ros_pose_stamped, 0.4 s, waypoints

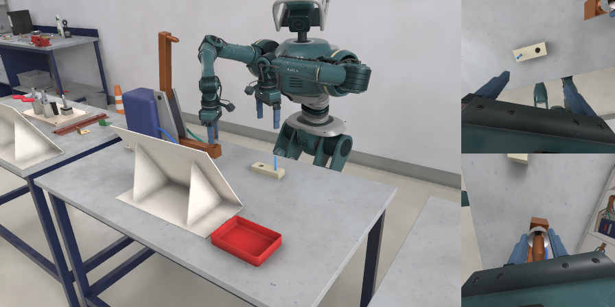R 522 9 129, 0 0 -100, 81 59 0, 39. L 373 155 199, -1 -1 -100, -23 -97 1, 110. Base. Camera 1266 1132 710, -53 -73 -44, -79 61 -6
right_pose: {position: {x: 0.5215, y: 0.0086, z: 0.1286}, orientation: {x: 0.453, y: 0.892, z: 0.000, w: 0.000}}
right_gripper: {position: 0.0393}
left_pose: {position: {x: 0.3734, y: 0.1552, z: 0.1987}, orientation: {x: 0.993, y: -0.115, z: -0.002, w: 0.006}}
left_gripper: {position: 0.1100}
base: {forward: 0.0000, left: 0.0000, turn_left: 0.000}

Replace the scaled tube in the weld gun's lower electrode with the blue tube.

right_pose: {position: {x: 0.5231, y: 0.0085, z: 0.1278}, orientation: {x: 0.026, y: 1.000, z: 0.000, w: 0.000}}
right_gripper: {position: 0.0002}
left_pose: {position: {x: 0.3738, y: 0.1555, z: 0.1987}, orientation: {x: 0.993, y: -0.115, z: -0.003, w: 0.005}}
base: {forward: 0.0003, left: 0.0005, turn_left: 0.000}
